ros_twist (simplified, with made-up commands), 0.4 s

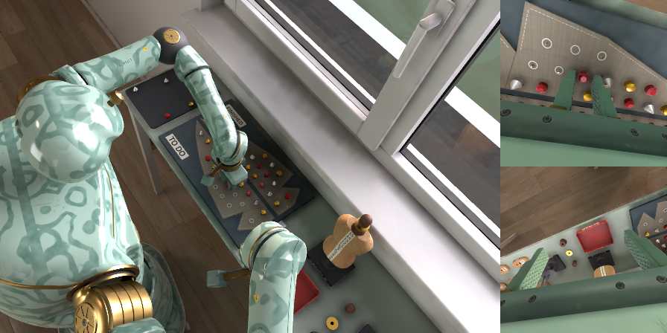R 342 -298 1094, 0 0 -100, 0 100 0, 110. L 443 54 822, 1 1 -100, -18 98 1, 25. Base. Camera 202 -416 1847, 27 42 -87, 90 -44 7

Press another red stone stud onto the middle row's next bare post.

right_twist: {linear: {x: 0.000, y: 0.000, z: 0.000}, angular: {x: 0.00, y: 0.00, z: 0.00}}
right_gripper: {position: 0.110}
left_twist: {linear: {x: -0.019, y: 0.086, z: 0.059}, angular: {x: 0.00, y: 0.00, z: 0.00}}
left_gripper: {position: 0.025}
cmd_vel: {linear: {x: 0.000, y: 0.000}, angular: {z: 0.000}}
